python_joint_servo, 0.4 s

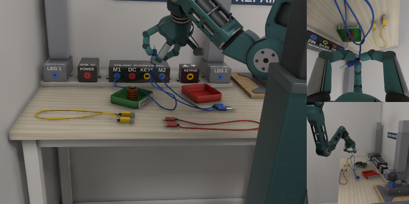R joints -63 5 123 -37 -110 -67, 316 331 951, 27 53 -80, -59 75 30, 14, tips 0 -15 136, 12 7 135, -14 8 136. Torso joints 726. Base. Camera -602 296 1189, 93 3 -38, 4 -100 4
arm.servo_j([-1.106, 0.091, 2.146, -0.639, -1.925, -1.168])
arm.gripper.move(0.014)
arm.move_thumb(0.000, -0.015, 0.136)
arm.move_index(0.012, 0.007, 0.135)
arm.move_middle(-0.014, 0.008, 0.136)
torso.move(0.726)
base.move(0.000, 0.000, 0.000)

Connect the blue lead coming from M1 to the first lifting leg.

arm.servo_j([-1.069, 0.091, 2.149, -0.635, -1.923, -1.177])
arm.gripper.move(0.000)
arm.move_thumb(0.000, -0.010, 0.133)
arm.move_index(0.007, 0.004, 0.132)
arm.move_middle(-0.006, 0.003, 0.131)
base.move(-0.003, 0.000, 0.028)
